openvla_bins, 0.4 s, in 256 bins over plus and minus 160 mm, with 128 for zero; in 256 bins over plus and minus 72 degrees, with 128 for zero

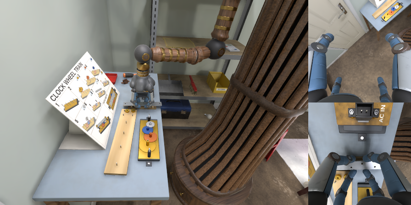R -66 2 878, -6 79 61, 73 45 -51, 42, tips 0 -31 178, 30 -3 177, -3 31 177, -31 4 178. L 316 15 0, -56 67 49, -8 -63 77, 195, tips 0 110 179, 110 0 179, 0 -110 179, -110 0 179. Camera 575, 6 -79 -61

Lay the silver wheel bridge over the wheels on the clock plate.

129 117 119 128 128 128 35 128 128 128 129 131 128 129 128 128 128 125 127 128 128 128 128 128 128 255 128 128 128 128 128 128 128 128 128 128 128 128
